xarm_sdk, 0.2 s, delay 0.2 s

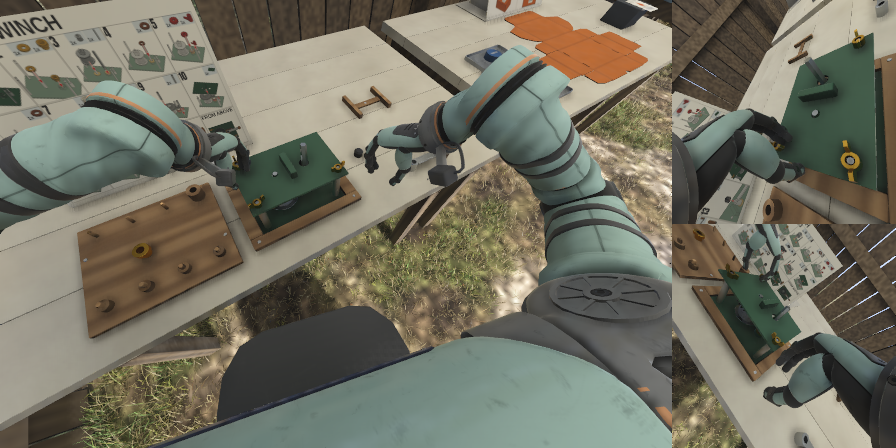R 382 -194 141, -2 0 -100, 87 50 -2, 32, tips 13 17 104, 20 62 105, 6 62 105. L 467 64 110, 0 0 -100, -91 42 0, 34, tips 13 -17 105, 20 -62 105, 6 -66 106. Base. Camera 151 -22 456, 43 -17 -89, -28 -96 5
right.set_servo_cartesian([382.2, -194.3, 141.3, -178.8, -0.7, 120.0])
right.set_gripper_position(337)
right.move_thumb(12.7, 17.2, 104.5)
right.move_index(19.8, 61.6, 105.3)
right.move_middle(5.6, 61.8, 105.4)
left.set_servo_cartesian([467.4, 63.9, 110.1, -180.0, -0.1, -114.9])
left.set_gripper_position(362)
left.move_thumb(12.8, -16.7, 104.6)
left.move_index(20.3, -61.6, 105.2)
left.move_middle(6.1, -65.8, 106.1)
base.move(0.0, 0.0, 0.0)

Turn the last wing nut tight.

right.set_servo_cartesian([381.7, -194.3, 141.6, -178.8, -0.6, 120.0])
right.set_gripper_position(336)
right.move_thumb(12.3, 16.8, 103.9)
right.move_index(19.9, 60.8, 105.1)
right.move_middle(5.8, 61.5, 105.1)
left.set_servo_cartesian([492.7, 84.5, 122.4, -180.3, -0.1, -114.7])
left.set_gripper_position(323)
left.move_thumb(12.7, -17.4, 104.6)
left.move_index(19.8, -61.3, 105.2)
left.move_middle(5.5, -59.3, 104.6)
base.move(-0.1, 0.0, 0.0)
